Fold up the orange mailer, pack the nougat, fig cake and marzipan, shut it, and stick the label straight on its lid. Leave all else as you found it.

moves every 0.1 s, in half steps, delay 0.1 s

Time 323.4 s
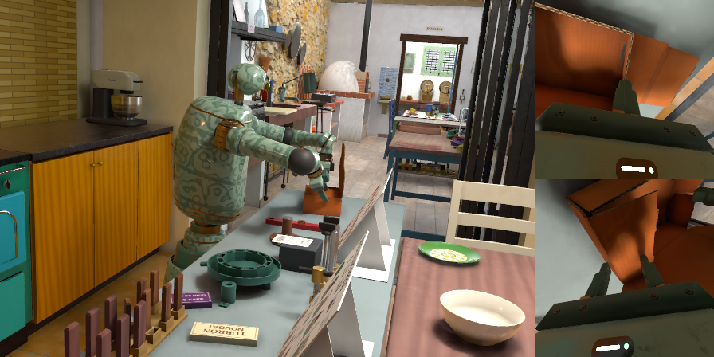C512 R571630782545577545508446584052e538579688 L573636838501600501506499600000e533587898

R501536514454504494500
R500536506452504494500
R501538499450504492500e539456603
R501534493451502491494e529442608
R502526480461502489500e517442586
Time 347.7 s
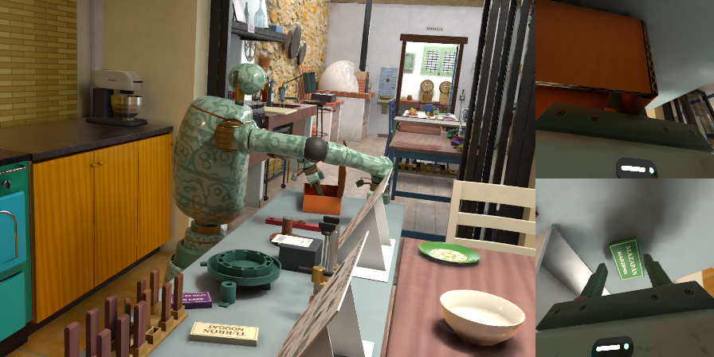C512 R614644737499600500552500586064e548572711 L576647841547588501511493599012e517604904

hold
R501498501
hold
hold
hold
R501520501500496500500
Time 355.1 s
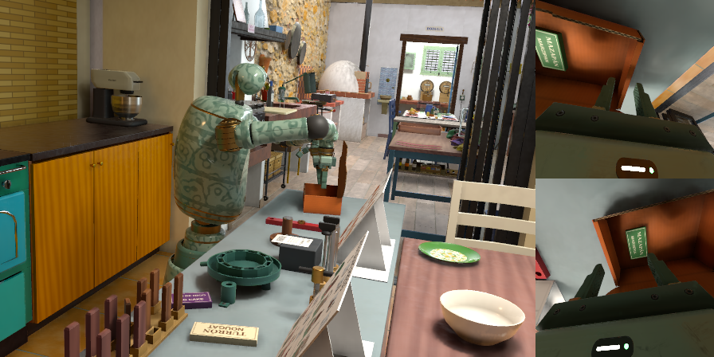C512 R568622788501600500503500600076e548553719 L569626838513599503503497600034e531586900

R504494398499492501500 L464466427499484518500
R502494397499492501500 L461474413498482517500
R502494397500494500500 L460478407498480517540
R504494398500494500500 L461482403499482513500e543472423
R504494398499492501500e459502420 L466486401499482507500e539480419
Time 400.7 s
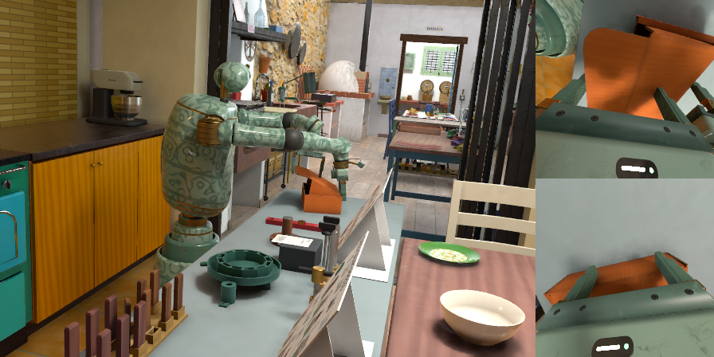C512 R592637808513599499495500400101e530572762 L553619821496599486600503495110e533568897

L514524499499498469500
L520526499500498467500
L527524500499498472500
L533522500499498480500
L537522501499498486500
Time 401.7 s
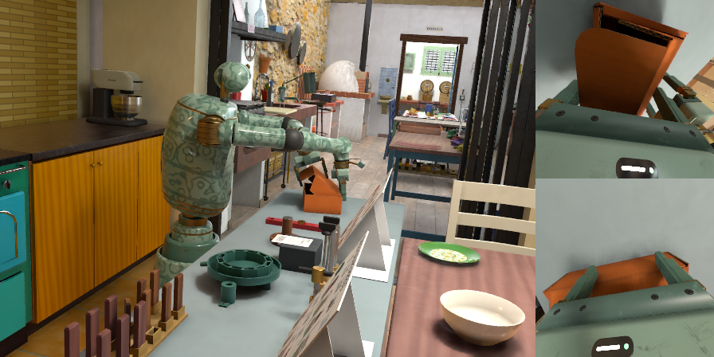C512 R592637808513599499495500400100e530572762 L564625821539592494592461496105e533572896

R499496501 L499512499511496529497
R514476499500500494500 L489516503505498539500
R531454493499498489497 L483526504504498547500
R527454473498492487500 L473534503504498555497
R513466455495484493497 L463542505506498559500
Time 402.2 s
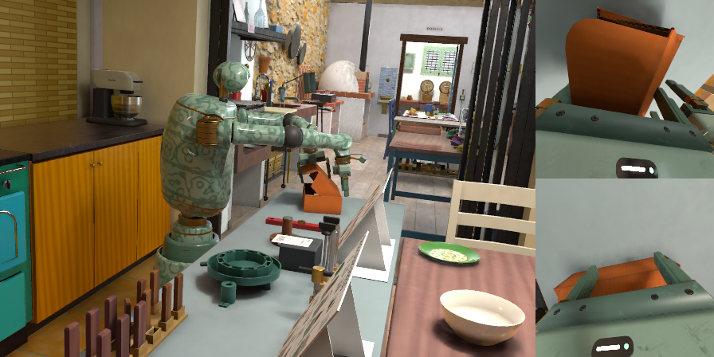C512 R596629804520598499499499400094e530568760 L563621820520598498598480496110e535568891

R498472434494476497500 L461554505504498558500
R489470420494470497497 L465568506504500558500
R487470413494468497500 L469578507506500559507
R507508507501502501497 L506504500500500500500
L506506500501500499500
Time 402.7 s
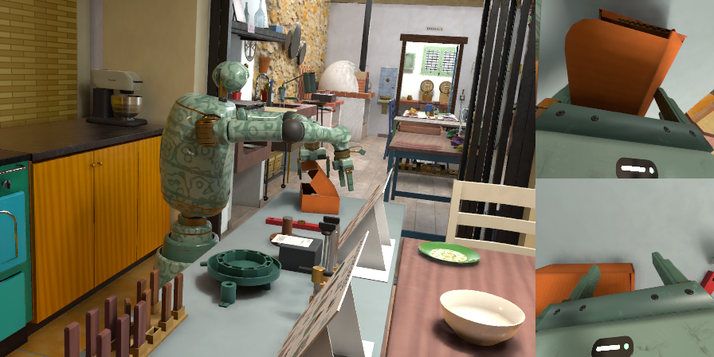C512 R594624791522597500515496401088e530563743 L561621819521598498598479496108e535567892

R507512536500510503497 L509502505499496513507
hold
R494496497500500500497 L493500496
L500504500500502503507
R502502504500500500497 L501504501
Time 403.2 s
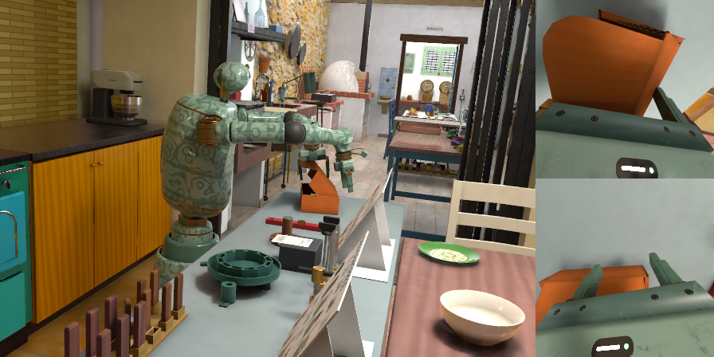C512 R595626795521598499511496401082e530564747 L562621819517598498598482497104e535566891

R500500500 L499504501499500504507
R499500499500500500497
R500500500
R500500500500500500497
hold
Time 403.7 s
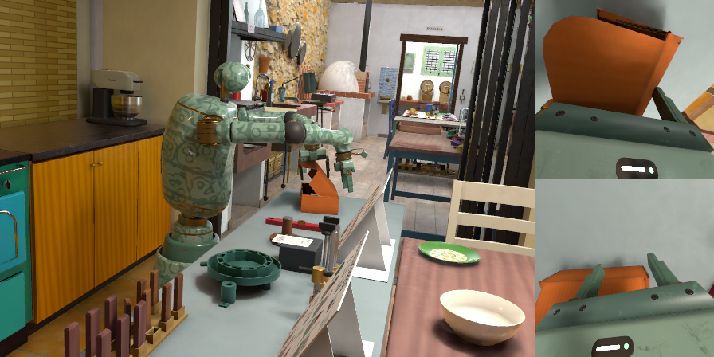C512 R595625795521598499511497401073e530564747 L563620820518598498598482497103e535566891

R500500500500500500497
hold
R499500501500500500497
hold
R500500500500500500497
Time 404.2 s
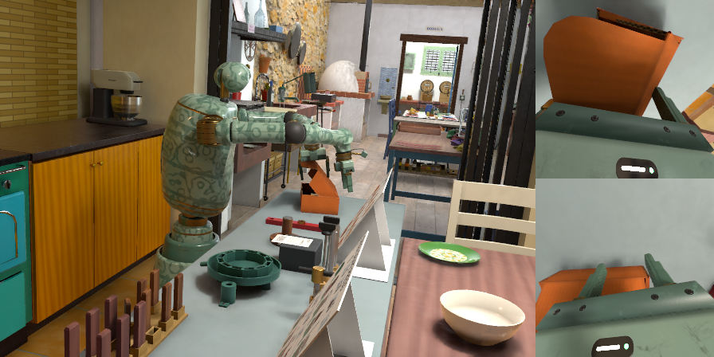C512 R595625795521598499511497401064e530564747 L563620820518598497598482497103e535566891

hold
R500500500500500500497
hold
R500500500500500500497
hold
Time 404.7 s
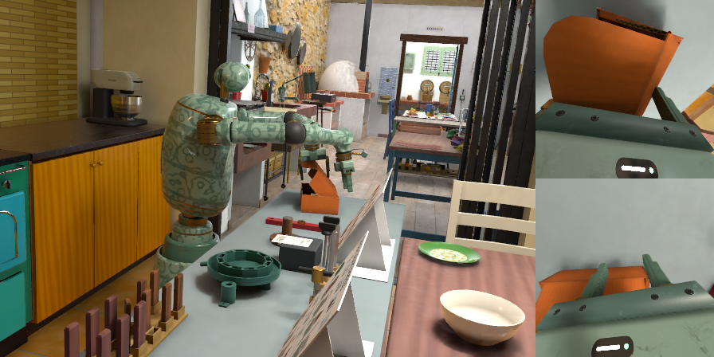C512 R595626795521598499510497401058e530564747 L563620820518598497598482497103e535566891

R499500501500500500497
hold
R500500500500500500497
hold
R500500500500500500497
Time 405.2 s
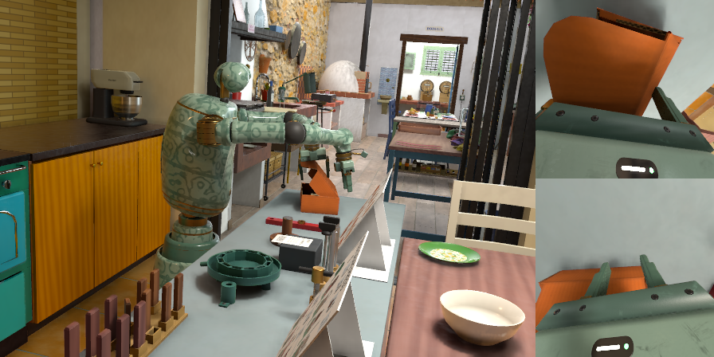C512 R595626795521598499510497401049e530564747 L563620820518598497598482497103e535566891

hold
R499498501500500500497
hold
R500500500500500500497
hold
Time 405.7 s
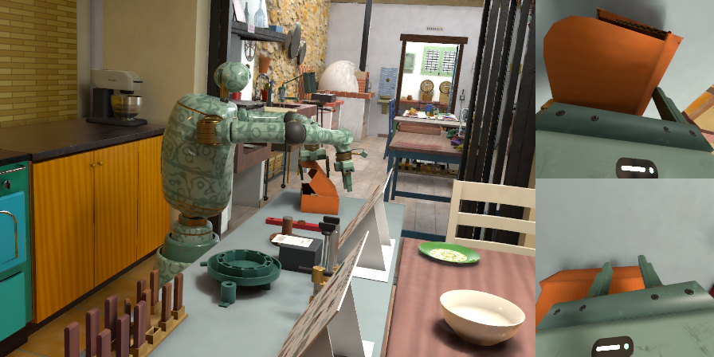C512 R595626795521598499510497401043e530564747 L563620820518598497598482497103e535566891

R500500500500500500497
hold
R499498501500500500497
hold
R499500499500500500497
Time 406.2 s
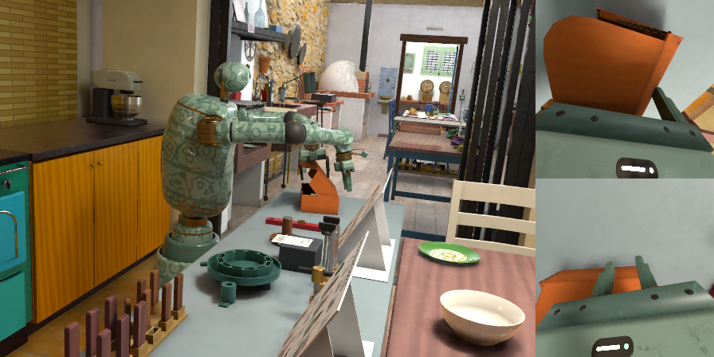C512 R595625795521598499510497401034e530564747 L563620820518598497598482497103e535566891

hold
R500500500500500500497
hold
R499500501500500500540 L497504500500500506510
R496516507512504505540
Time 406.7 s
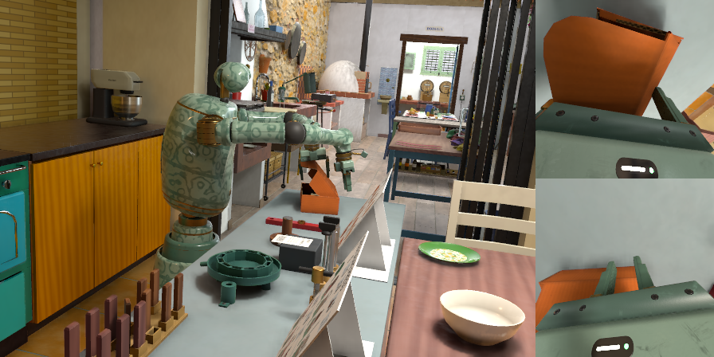C512 R595626796521598500510497401064e530564747 L562621820517599498599483497110e535566891

R495536517526510513540
R493548523535514518529
R490548523536512520500
R481538518528508520500
R472528510515502522500 L500500500
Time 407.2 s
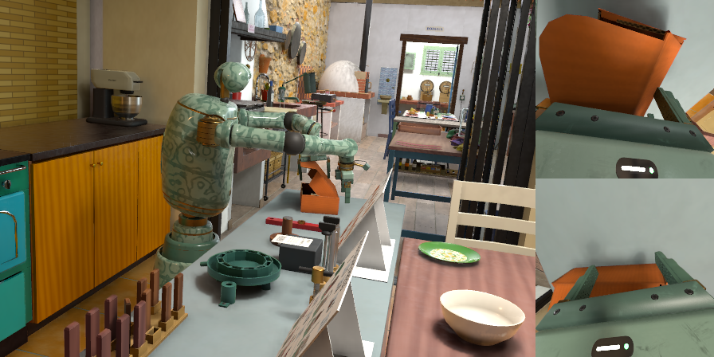C512 R593636800506597523500524403100e530575746 L562621820515599498599485497110e535567891

R476514503505498515500 L507506498499502483500
L517514496500504462497
L521514495498504449500
R499500501 L525510496497504446500
L527506497497502446497
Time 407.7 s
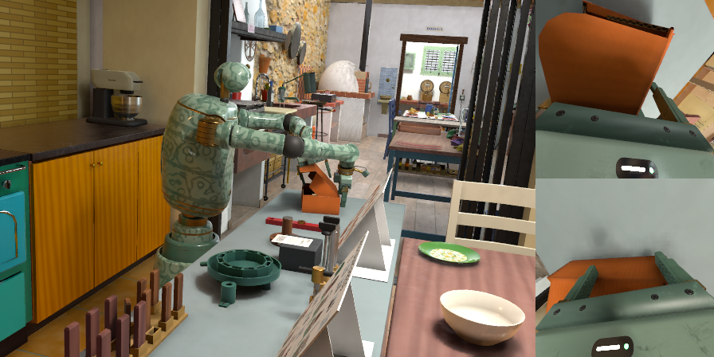C512 R590638801500597526498526403100e530576746 L567624819550587496586450495104e534570893

L527504497497500446500
L530500497496500448497
L532492497497500446500
L534486498497500446497
R497500500 L532480497496502448500
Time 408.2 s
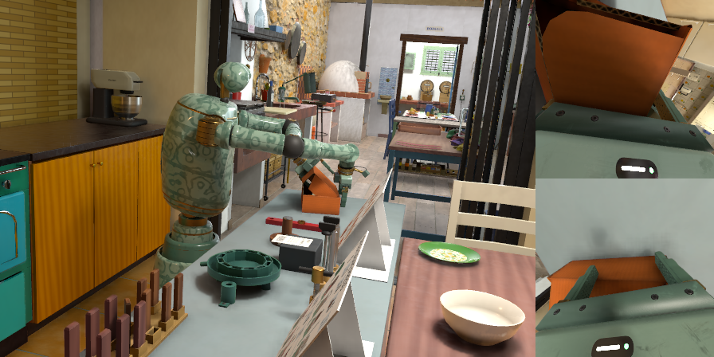C512 R590638801500597526498526403100e530576746 L574622818581558495558419497099e534577892

L523486499498502463497
L513496501499500483500
L507502501500500494497
hold
L504502501500498500497
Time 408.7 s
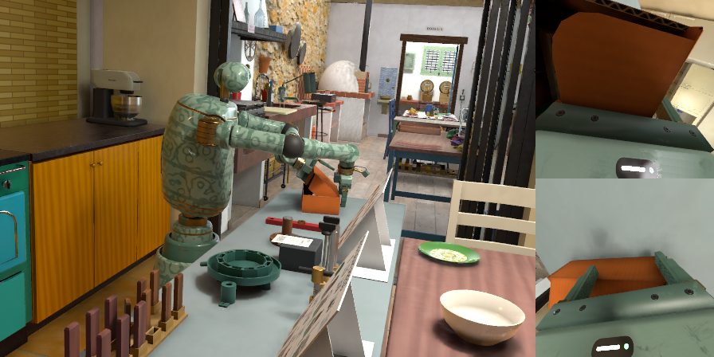C512 R590638800500597526498526403100e530576746 L577620818590544493543410497093e534581892

hold
L506502500500500500497
hold
L504502501501500499497
hold
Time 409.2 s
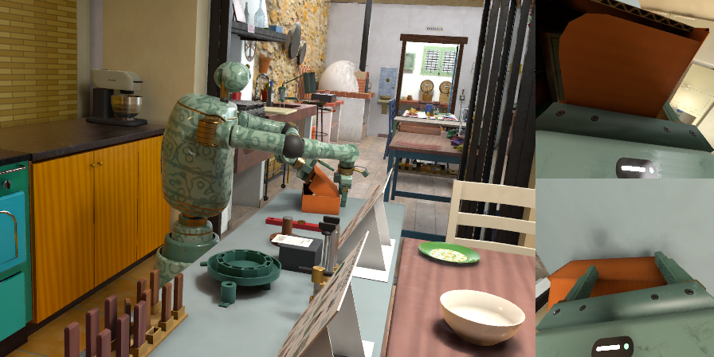C512 R590638800500597526498526403100e530576746 L577620818590543493543410497084e534581892

L504502501500498500497
L501502501500498503504
L496510502501502520500
L485520502503504541517
L459528506504502552500
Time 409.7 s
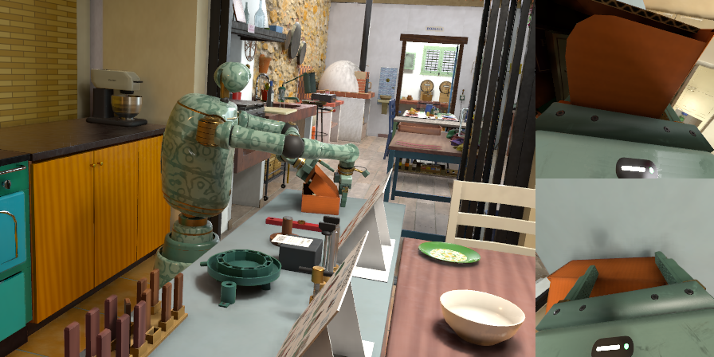C512 R590638801500597526498526403100e530576746 L574623818580560493559420496100e534578893

L434528507504500555510
L432512506504500552500
R497498500500500500500 L445492504505500551500
L460484502501500547500
L472484501496502543500
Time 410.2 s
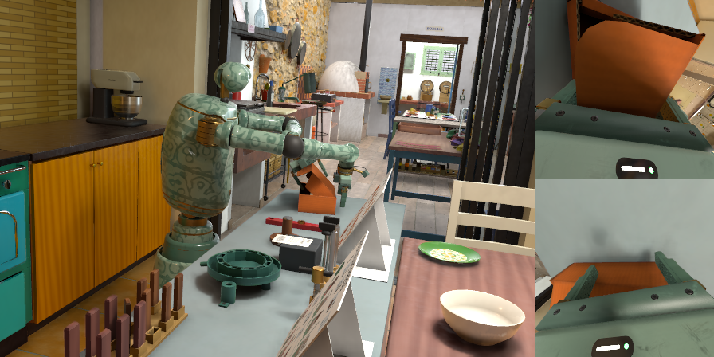C512 R590638801500597526498526403100e530576746 L561624819550586494586450494110e534571895

L479488502493504540500
L482490502490506537500
L486494501489504530500
L487500499491502524500
L492502500495502514500
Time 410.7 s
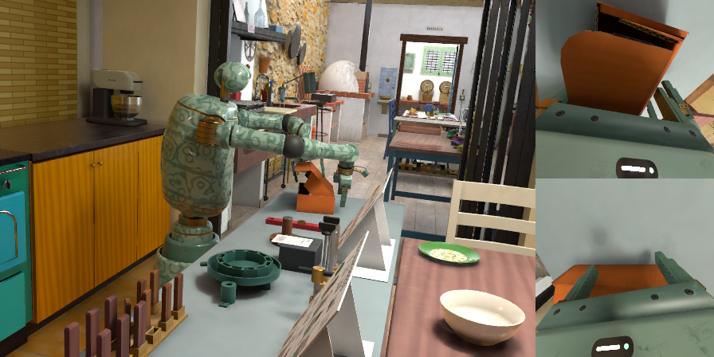C512 R590638801500597526498526403100e530576746 L557622820523596485597476493110e532571899

hold
R500500500
hold
R500496500
R494472500490504502500
R487442499478508504497
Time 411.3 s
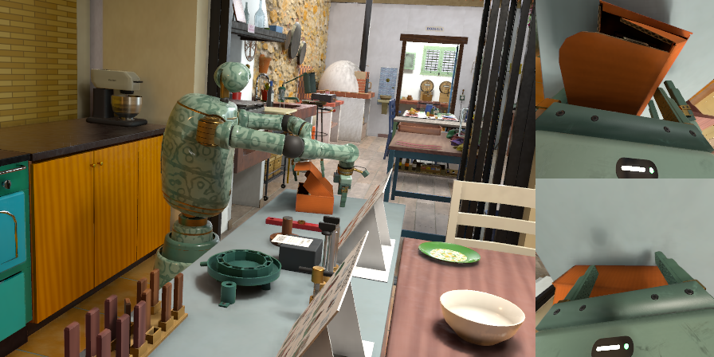C512 R590638801500597525498525403100e530575747 L557621820521596484597477493110e532571900

R483434501473510505500
R479444500473510508497
R465462500480506517500
R450476501483500525500
R456500501490498520500
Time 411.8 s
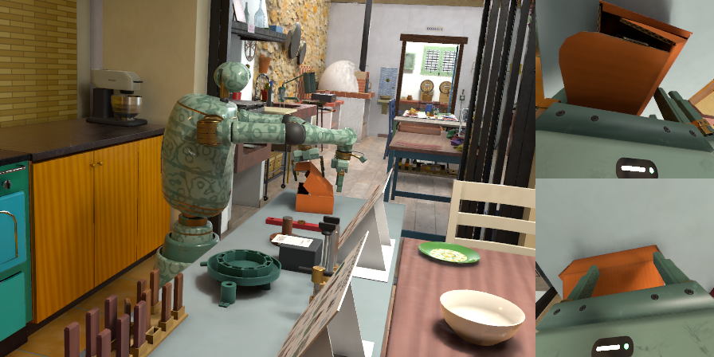C512 R581624801489599503490502401094e530564754 L557621820522596484597477493110e532571900

R473522503
R487526499500500503500
hold
hold
R497510500 L489496501500502506500
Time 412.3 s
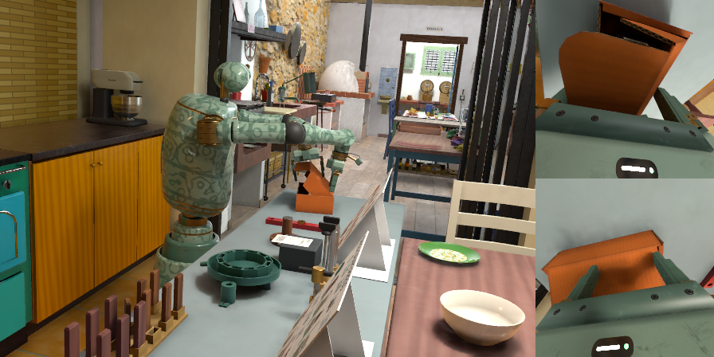C512 R578627801485599502490501400094e530565754 L557621820522596484597477493110e532571900

R494516500 L482486502502506510500
R494514500 L479478502502504518500
L480474501503502527500
R497508500 L483476501503500530500
L489482501503500530500
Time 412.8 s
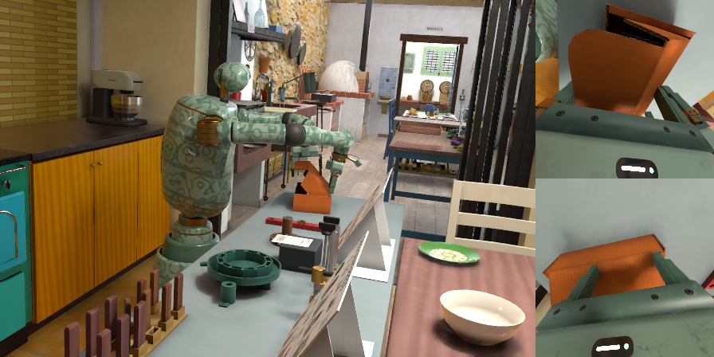C512 R577629801485599502490501400094e530566753 L552617820507599485599491490110e533566898

L492490500502500521500
L494500500
hold
hold
L490520502499500486500
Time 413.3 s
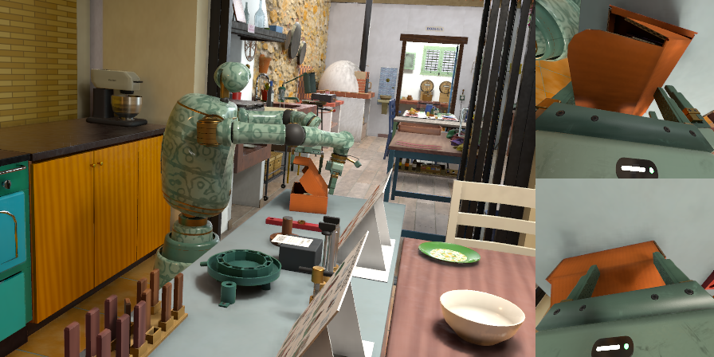C512 R577629801485599501491500400094e530566754 L551614820497599486599502490110e533565897

L482534502497500470500
L476542503497500465500
R497496500 L479544502496500466500
R488486508502502504500 L483546501496500466500
R478478518500504508500 L486546501496502466500
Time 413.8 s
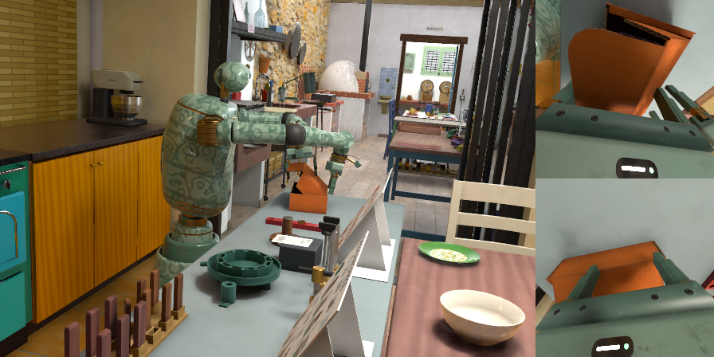C512 R577629801484599501491500400094e530566753 L548622820526595484596473491110e531571902

R467486527500502508500 L489544501496502469500
R462502530500500508500 L489540501496502475500
R471518520 L492528500497502486500
R482524508500500503500
R492516500 L496506499
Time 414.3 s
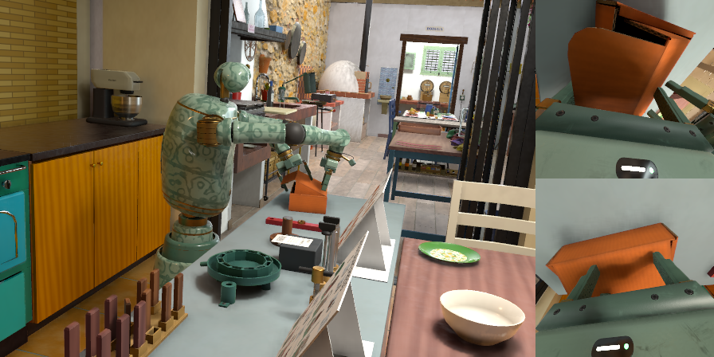C512 R569629807478598502489500401094e530566754 L546630821549585481585449491110e530578903

hold
R497510500
hold
L497504500
R497512500 L489502503500502506500
R497514500 L479498505503504508500
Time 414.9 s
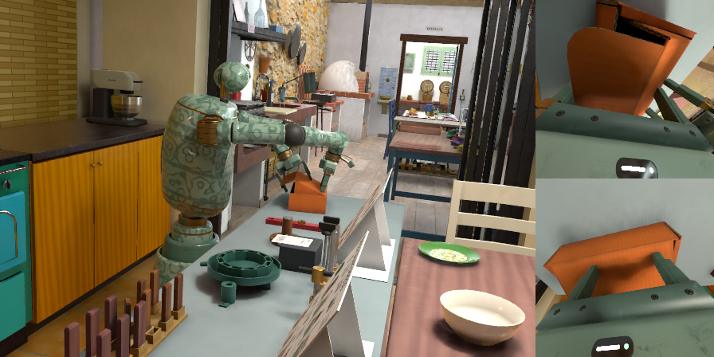C512 R569629807478597503489501401094e530566754 L545630821549585481586449491110e530578903

L473492505504504517500
L476486503503502524500
L485482502503500530500
L490482502503500532500
L494486500503500524500
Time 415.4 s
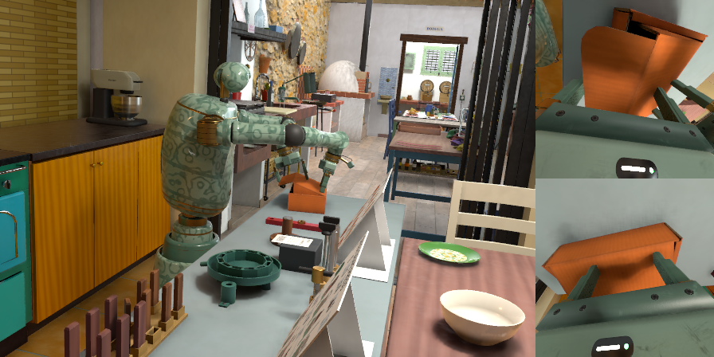C512 R569629807477597503489501401094e530567754 L540626822528595483595470488110e530573904

hold
hold
L501502499
L500502500
L494500500499500499500
L489498503498502496500
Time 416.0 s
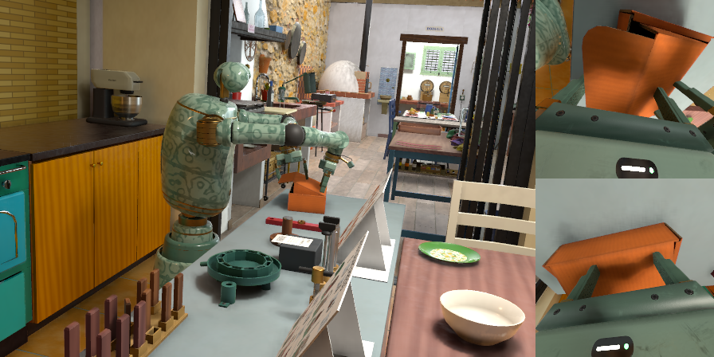C512 R569629807477597503489501401094e530567754 L540626822526595483595472488110e530572904

L490498505
L496498502500500500500
R501508499
hold
hold
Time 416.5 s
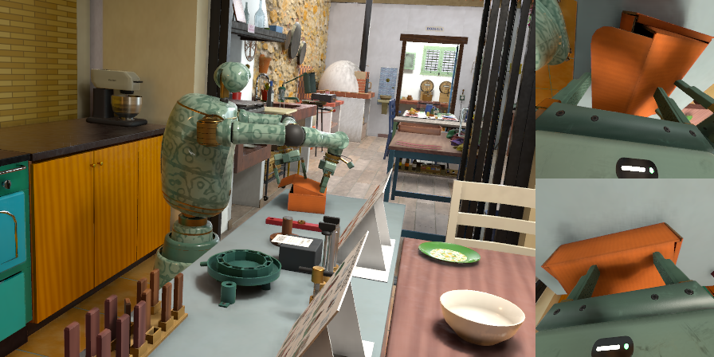C512 R568630807477597503489501401094e530567754 L538626822527595482595470488110e530571904

hold
L503502500
hold
hold
hold
L501508501
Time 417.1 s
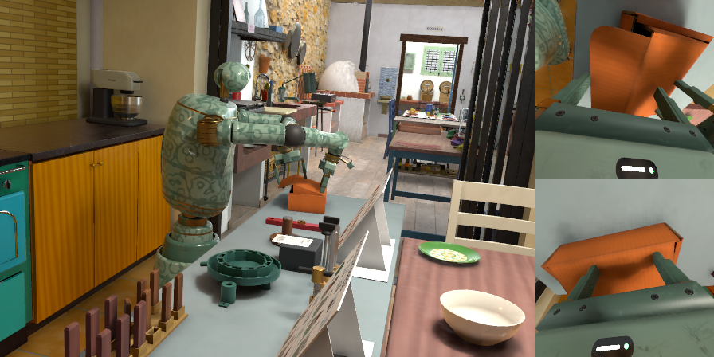C512 R568630807477597503490501401094e530567754 L538626822527595482595470487110e530572904

L503514500
R501506499 L508508500502500504500
R503504497 L515498498500500508500
R501500499 L521490498502500507500
R500500500 L525488499
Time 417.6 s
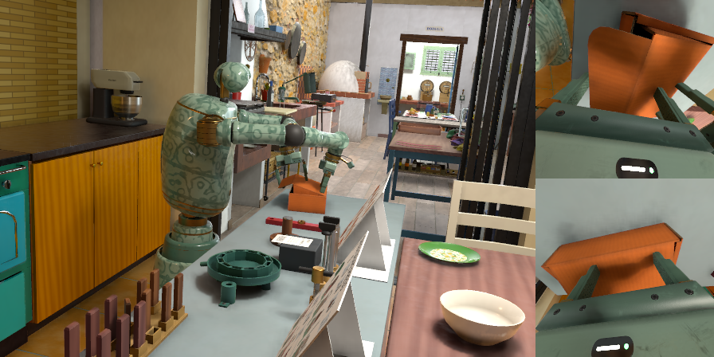C512 R569630807478598503489501401094e530567754 L540627822524596483596474487110e530572904

R499500501 L530490497
R497500500 L531494496
R497500500 L537502495500498503500
L537508495
L525510499
